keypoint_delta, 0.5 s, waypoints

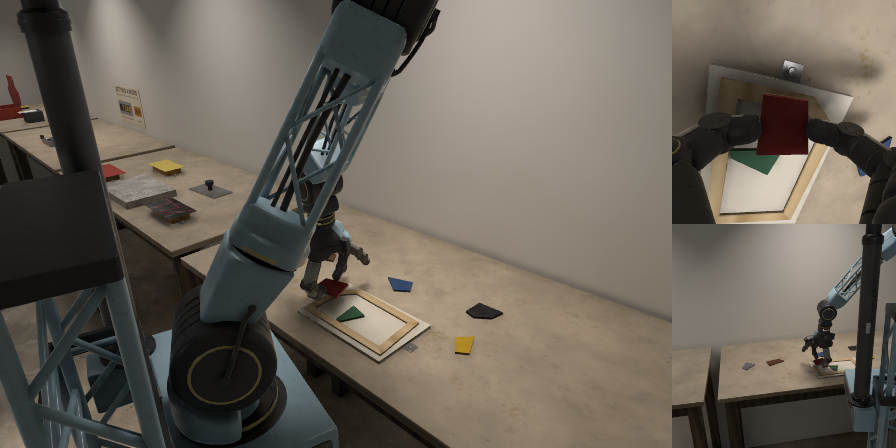R -34 587 978, 5 99 15, 56 -16 81, 39, tips 0 -32 158, 30 116 164, 0 30 160, -30 116 164. Base. Camera 641, -1 40 92, 100 3 0

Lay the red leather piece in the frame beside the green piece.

R507524481491496478494510466t500502499i500500500m500498499r500500500 B500500500
